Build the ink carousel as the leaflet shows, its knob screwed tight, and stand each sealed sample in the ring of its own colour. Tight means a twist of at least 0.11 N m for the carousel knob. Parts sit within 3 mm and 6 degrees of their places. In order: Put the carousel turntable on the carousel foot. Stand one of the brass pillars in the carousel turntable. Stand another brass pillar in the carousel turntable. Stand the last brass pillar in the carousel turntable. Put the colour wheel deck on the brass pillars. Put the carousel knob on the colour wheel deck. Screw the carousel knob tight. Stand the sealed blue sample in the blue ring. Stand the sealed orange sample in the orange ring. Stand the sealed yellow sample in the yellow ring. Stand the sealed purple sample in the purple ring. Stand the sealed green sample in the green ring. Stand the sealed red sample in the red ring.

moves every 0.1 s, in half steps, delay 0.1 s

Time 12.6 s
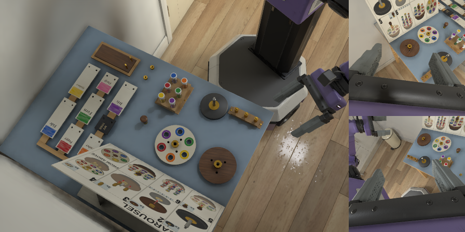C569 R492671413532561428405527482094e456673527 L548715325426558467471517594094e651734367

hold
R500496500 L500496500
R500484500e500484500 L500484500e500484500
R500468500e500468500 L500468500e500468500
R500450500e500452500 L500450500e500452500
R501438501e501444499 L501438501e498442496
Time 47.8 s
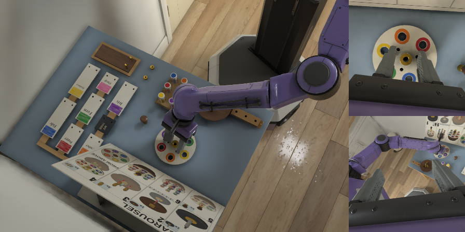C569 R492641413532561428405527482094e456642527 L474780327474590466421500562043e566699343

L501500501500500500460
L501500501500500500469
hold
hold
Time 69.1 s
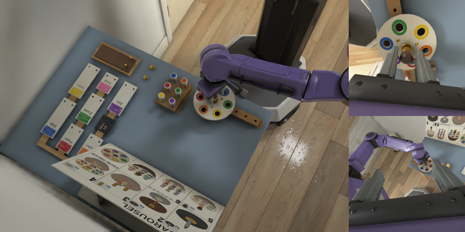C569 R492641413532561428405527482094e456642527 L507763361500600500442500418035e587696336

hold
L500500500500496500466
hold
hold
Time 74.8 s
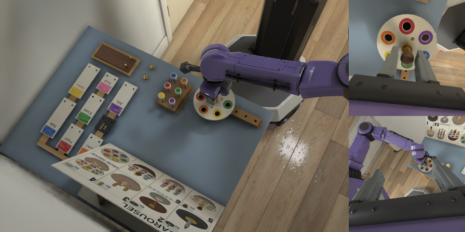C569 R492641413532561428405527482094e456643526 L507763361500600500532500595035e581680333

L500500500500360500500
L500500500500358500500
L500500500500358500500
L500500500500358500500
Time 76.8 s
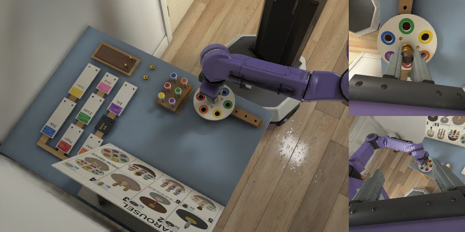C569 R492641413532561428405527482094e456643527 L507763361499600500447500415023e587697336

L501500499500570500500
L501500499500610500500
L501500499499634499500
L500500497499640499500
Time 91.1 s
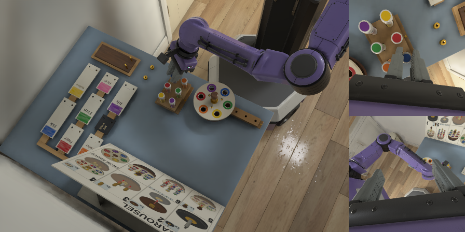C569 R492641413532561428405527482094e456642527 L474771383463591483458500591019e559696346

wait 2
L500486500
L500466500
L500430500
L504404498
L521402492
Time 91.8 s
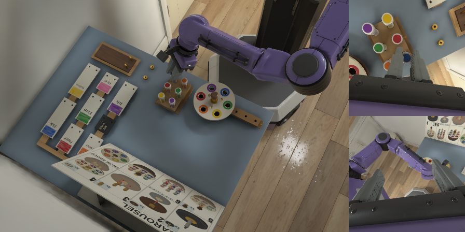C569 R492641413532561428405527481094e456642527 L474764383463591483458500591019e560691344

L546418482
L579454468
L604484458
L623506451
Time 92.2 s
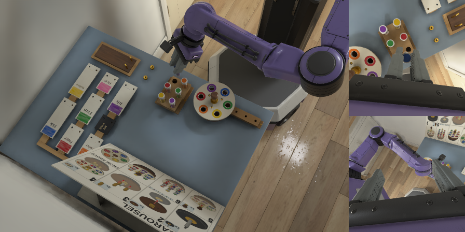C569 R492641413532561428405527481094e456643527 L484751379463591483459500591019e570684337

L630514450e635500462
L629516451
L620518454
L597514463
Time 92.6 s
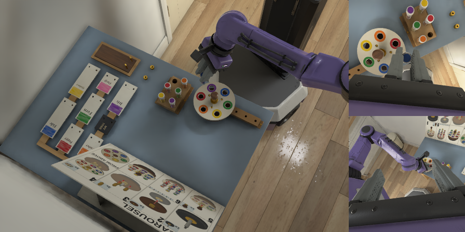C569 R492641413532561428405527481094e456643527 L506753371463591483459500591019e592684332

L569510473
L539506486
hold
hold
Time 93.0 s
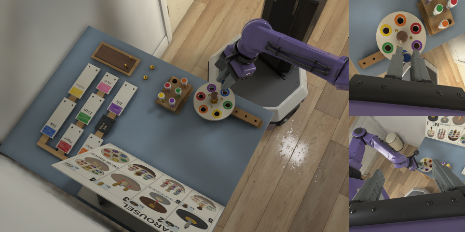C569 R492641413532561428405527481094e456643527 L515754367463591483458500591019e603683332

hold
hold
hold
L501512499
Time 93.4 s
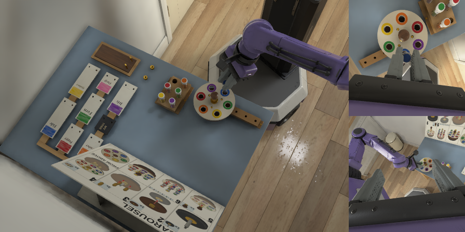C569 R492641413532561428405527482094e456643526 L515755367463591483458500591019e603683332

L501524499
L501542499
L500552500
L500546500
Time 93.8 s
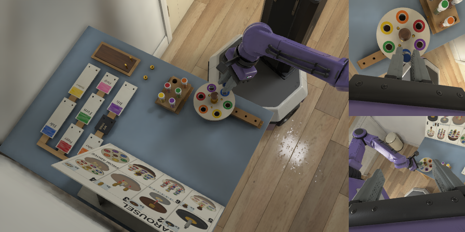C569 R492641413532561428405527482094e456643526 L515760367463592483458500591019e602685333

L500532500
L500516500
hold
hold
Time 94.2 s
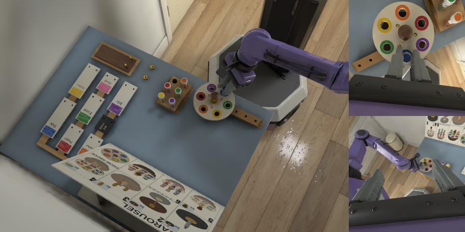C569 R492641413532561428405527482094e456643526 L515764367463591483458500591019e601687333

hold
hold
L500502500500502500515
L500502500500502500508
hold
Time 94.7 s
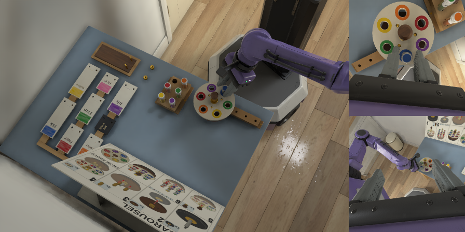C569 R492641413532561428405527482094e456643526 L515765367463591483459500591027e601687333

hold
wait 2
L500488500
L500476500
L492456503500498500500
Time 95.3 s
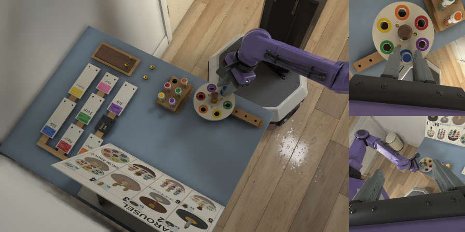C569 R492641413532561428405527482094e456643526 L515762367463591483459500591027e602686333

L479444508
L452448519500498500500
L424464526500496500503e415500502
L399492533
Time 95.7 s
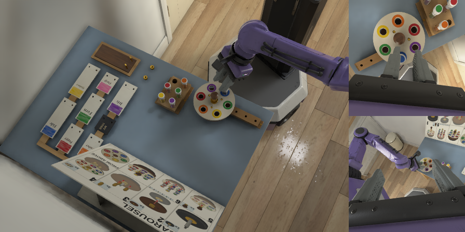C569 R492641413531561428405527482094e456643526 L508755369463591482458500591029e595683332

L386518538500494500500
L388538539499494501500
L397548537500494503500
L423544530500496503500
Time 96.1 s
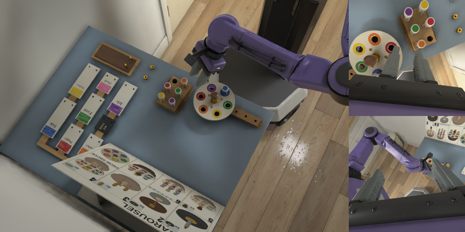C569 R492641413531561428405527482094e456642526 L490760376464591481455501589030e574688337

L446532519
L472518510
hold
hold
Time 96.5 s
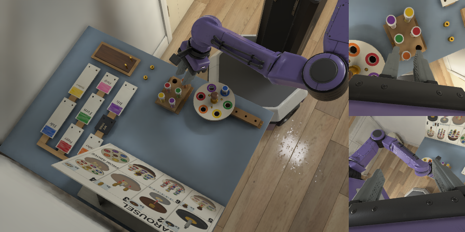C569 R492641413532561428405527482094e456643526 L483764378464591481454500589030e567691340

hold
hold
L500508500
L500518500
L500530500
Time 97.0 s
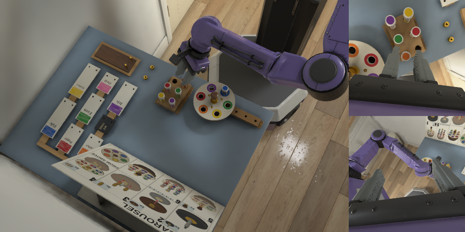C569 R492641413532561428405527482094e456643527 L482765378463591481454500589030e567692340

L500534500
L500528500
L500520500
hold
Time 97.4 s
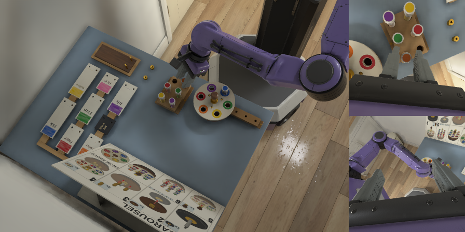C569 R492641413532561428405527482094e456643527 L482770378463591481454500589030e567694341

hold
L500502500
L500502500500498500470
hold
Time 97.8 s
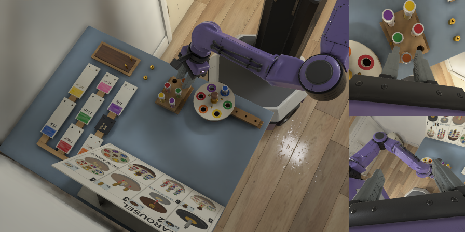C569 R492641413532561428405527482094e456643527 L482771378463591481454500589019e567695341

hold
hold
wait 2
L501478499
L501454499
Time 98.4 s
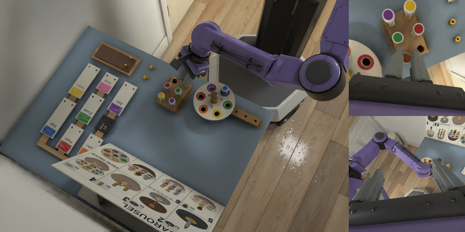C569 R492641413532561428405527482094e456643527 L483769378463591481453500588019e567694341

L502420494
L508406488e517454481
L524420460e546460472
L542450428
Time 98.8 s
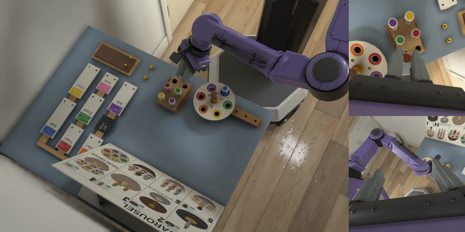C569 R492641413532561428405527481094e456643527 L484756376463591481453500588019e570687338

L558482399500502500500
L564498388
L559504400
L546504423
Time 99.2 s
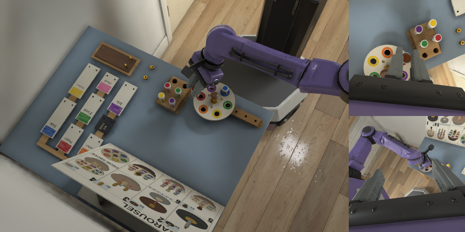C569 R492641413532561428405527481094e456643527 L495754357463591481454500589019e587684333

L527504457
L512502481
L502500494499500499500
hold
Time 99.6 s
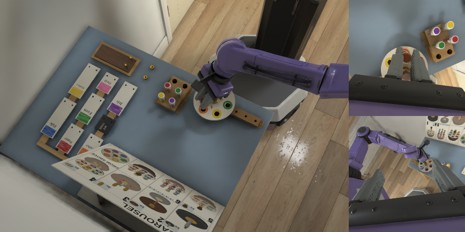C569 R492641413532561428405527482094e456643527 L497755353463591481454500589019e593684332

L500500500
hold
L500506500
L500516500
L500532500
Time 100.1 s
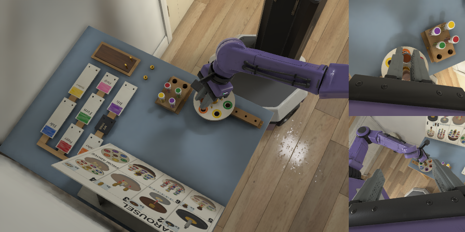C569 R492641413532561428405527482094e456643527 L497756353463591481454500589019e592684332

L500548500
L500552500
L500540500
L501524501
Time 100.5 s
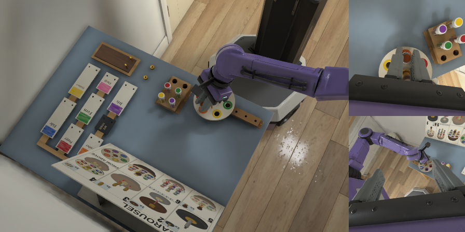C569 R492641413532561428405527482094e456643527 L497764353463591481454500589019e591687333

hold
hold
L500502500
hold
hold
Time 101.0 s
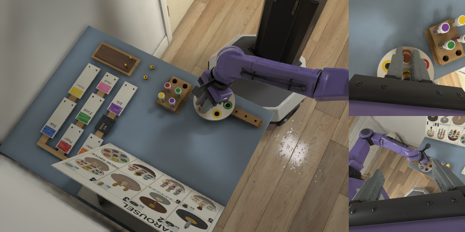C569 R492641413532561428405527482094e456643527 L497764353463591481454500589019e591688333

L500502500500500500514
L500502500500500500508
hold
hold
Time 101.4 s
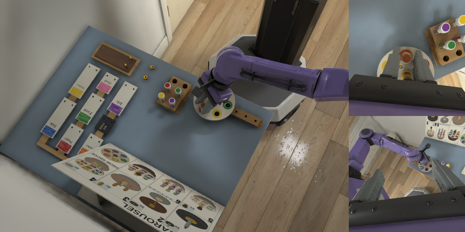C569 R492641413532561428405527482094e456643527 L497765353463591481454500589027e591688333

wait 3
L500490500
L500476500
L492458503500502500500
L481450507e491486498
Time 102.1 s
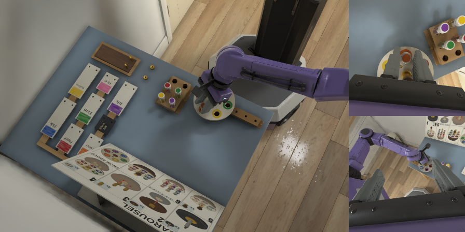C569 R492641413532561428405527482094e456643527 L497762353463591481454500589027e591686333

L453462517500508500500
L428482527500512500503
L400506537500516500500
L385524542501518501500
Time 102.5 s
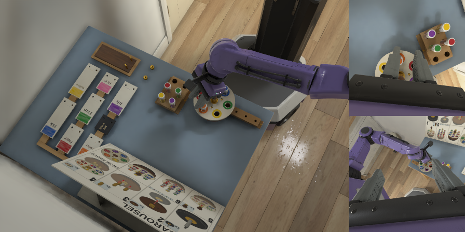C569 R492641413531561428405527482094e456643526 L487757357462591483460500591030e582686334

L381532544500520503500
L391534542500518503500
L414526534499514501500
L442518523499510501500
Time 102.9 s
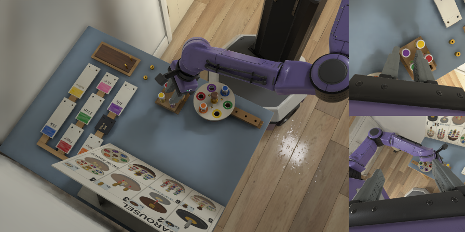C569 R492641413531561428405527482094e456643526 L468763364460591487469500595030e565690341

L470508513
L488504505
hold
hold
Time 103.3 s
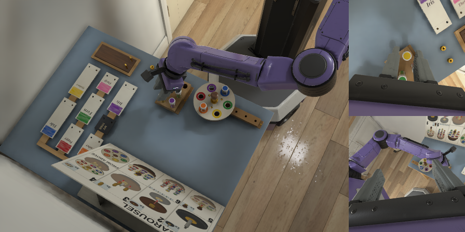C569 R492641413532561428405527482094e456643526 L464764365460591488472500596030e561691343

hold
hold
L500508500
L499518501
L500528503
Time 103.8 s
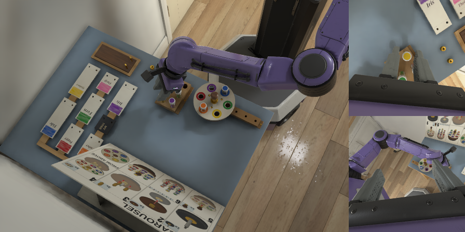C569 R492641413532561428405527482094e456643527 L464764365460591488471500596030e561691343

L499534504
L500530503
L499522501
hold
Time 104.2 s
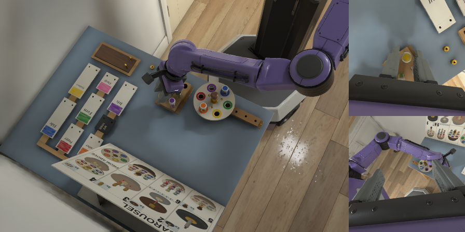C569 R492641413532561428405527482094e456643527 L464770366460591488471500596030e561694344

hold
hold
L500500500501500501470
hold
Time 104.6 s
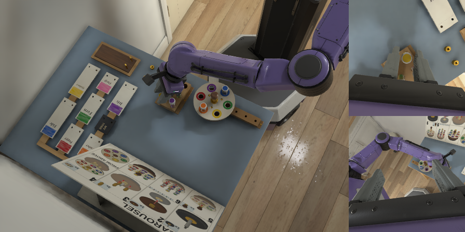C569 R492641413532561428405527482094e456643526 L464770366460591488472500596030e561694344

hold
hold
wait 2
L500482500
L501458499
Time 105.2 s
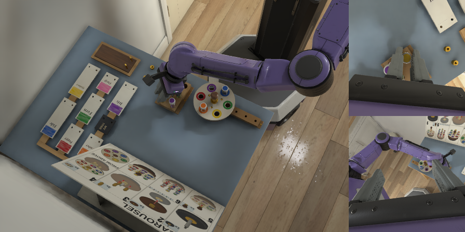C569 R492641413532561428405527482094e456643527 L464770366459590488471500596019e561694344

L504424498500502500500e513464482
L512400495e521454476
L535394488500508500500
L564402476499512499500
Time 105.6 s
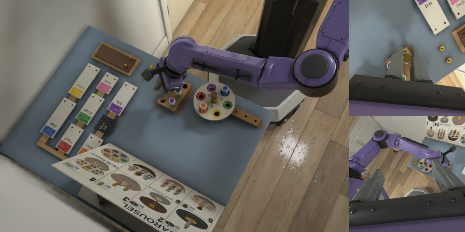C569 R492641413532561428405527481094e456643527 L466755365459590489473500596019e564687340

L589416466500518497500
L605428460501522499500
L615450455501524499500
L620474454501524499500
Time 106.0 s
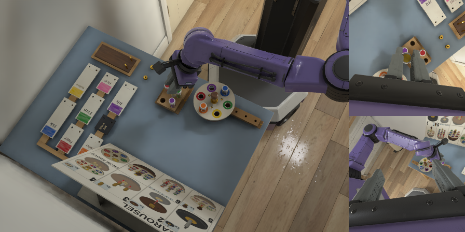C569 R492641413532561428405527481094e456643527 L482743359457590493484500599019e583680333

L623502454501524499500
L622526456501522499500
L604548461500522500500
L579562471500520500500
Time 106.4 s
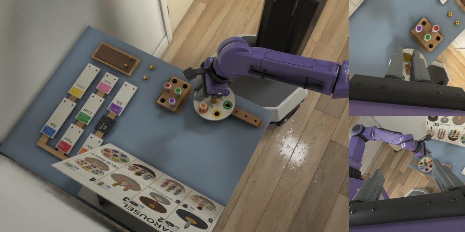C569 R492641413532561428405527481094e456643527 L502745352457590499497500600019e605679332

L546562484500516500500
L519552493501512499500
L507534498
L500516500
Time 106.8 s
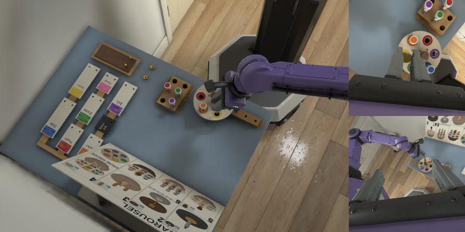C569 R492641413532561428405527482094e456643527 L508754350457590503505499600019e610681333

hold
hold
hold
hold
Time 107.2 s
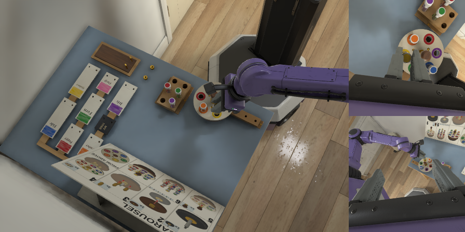C569 R492641413532561428405527482094e456643527 L508755350458591503506499600019e610681333

L500510500e501510501
L500524500
L501542501
L500552500499500501500
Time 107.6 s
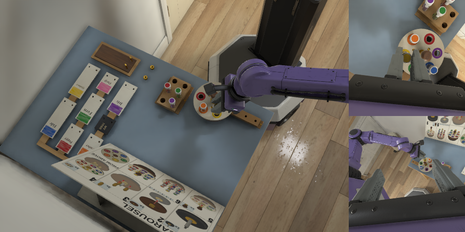C569 R492641413532561428405527481094e456642527 L508757350458591503506499600019e609683333

L500546500
L500532500
L500516500
hold
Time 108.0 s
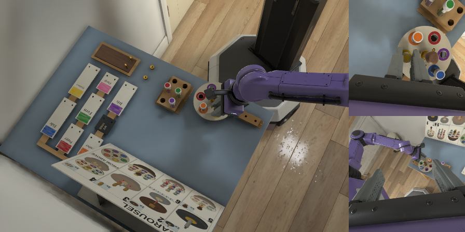C569 R492641413532561428405527482094e456642527 L507764350457590503506500600019e608685333

hold
hold
hold
L500502500500500497514
L500502500500500497508
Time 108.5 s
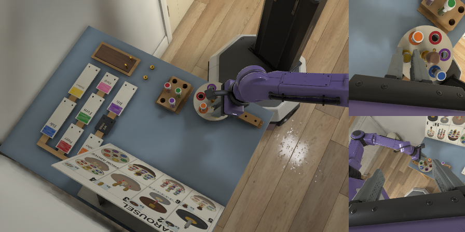C569 R492641413532561428405527482094e456642527 L507764350457590503506500600019e608685333

L500500500500500500500
hold
hold
hold
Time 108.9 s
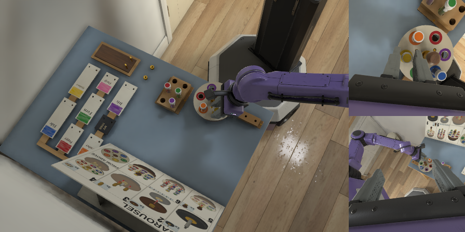C569 R492641413532561428405527482094e456642527 L508764350457590503506500600027e608685333

L500486500
L500468500
L493444502500498500500
L483432507500494500500
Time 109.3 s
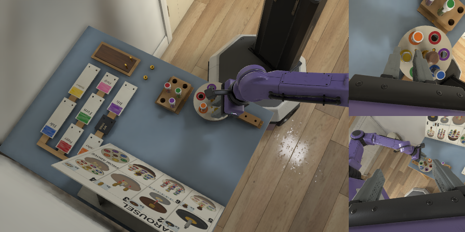C569 R492641413532561428405527482094e456642527 L508761350457590503505500600027e609683333

L454450516499484499500
L424482526500476497503
L396516533500468497500e378528499
L382534537501464499500
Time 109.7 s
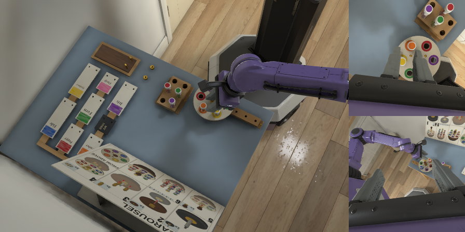C569 R493640413531561428405527482094e456642527 L499754352458591498496500600030e598683332

L379542540500460500500
L385542540500462500500
L406534534497468500500
L431526524499478501500
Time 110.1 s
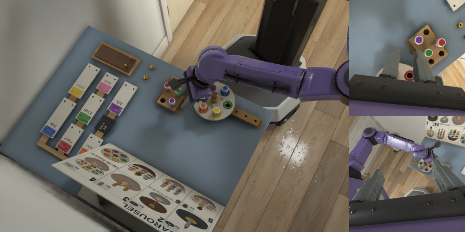C569 R492641413531561428405527482094e456643526 L477762359461591489472500596030e575689336

L461514514499488501500
hold
L497502500500498500500
hold
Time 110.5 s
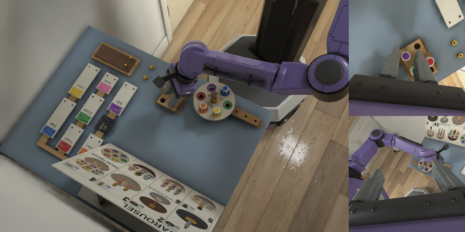C569 R492641413532561428405527482094e456643526 L472764361461591486467500594030e569691339

hold
hold
L500508500
L500518500
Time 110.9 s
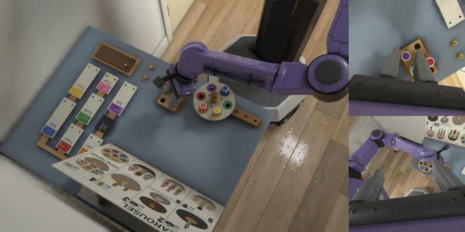C569 R492641413532561428405527482094e456643526 L472764361461591486467500594030e569691339

L501530501
L501534501
L500528500
L500520500
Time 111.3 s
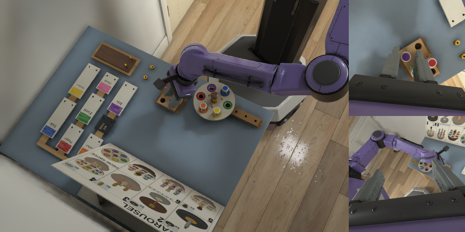C569 R492641413532561428405527482094e456643526 L473769361461591487467500594030e569693340

L500510500
hold
hold
L500500500500500500470
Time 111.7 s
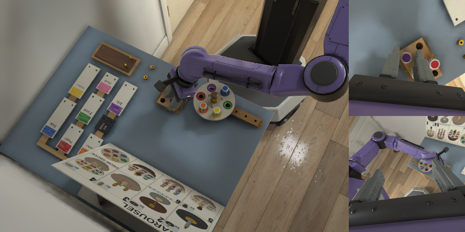C569 R492641413532561428405527482094e456643526 L473770361461591486467500594030e568694340

hold
hold
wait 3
L500486500
L501468499
